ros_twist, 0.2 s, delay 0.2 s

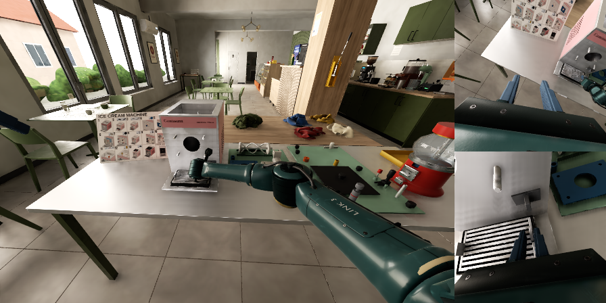R 694 -44 72, 69 -18 -70, -25 -97 0, 16. L 510 381 412, 64 0 -77, 0 -100 0, 43. Base. Camera 118 -18 532, 85 -18 -50, -20 -98 0

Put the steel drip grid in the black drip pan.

right_twist: {linear: {x: -0.074, y: 0.019, z: 0.090}, angular: {x: 0.00, y: 0.00, z: 0.00}}
right_gripper: {position: 0.016}
left_twist: {linear: {x: 0.000, y: 0.000, z: 0.000}, angular: {x: 0.00, y: 0.00, z: 0.00}}
left_gripper: {position: 0.043}
cmd_vel: {linear: {x: 0.000, y: 0.000}, angular: {z: 0.00}}
